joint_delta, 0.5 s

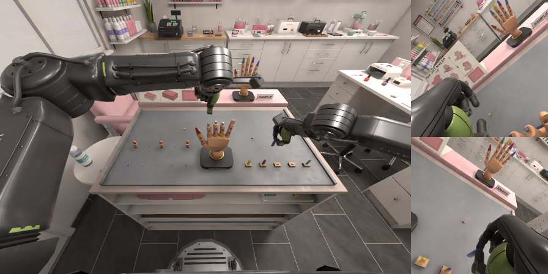R joints 102 73 -100 128 -121 69 -110, 454 -277 158, 4 6 -100, 99 -13 4, 0, tips 17 39 106, 19 52 109, 7 45 62, -10 42 56, -22 42 51. L joints 108 12 -90 97 61 -92 82, 521 -21 267, 16 11 -98, -99 0 -17, 11, tips 17 -28 106, 17 -66 108, 6 -43 74, -10 -40 65, -22 -39 58. Torso joints 414. Base. Head -1 46. Camera 104 -3 545, 70 -1 -72, -2 -100 0

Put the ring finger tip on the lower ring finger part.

R575321550482569597645500t503518489i504483486m500500500r500500500l501500500 L398670455602375643489501t500500500i500501500m500499500r500500501l500500501 T497 B500500500 E499500
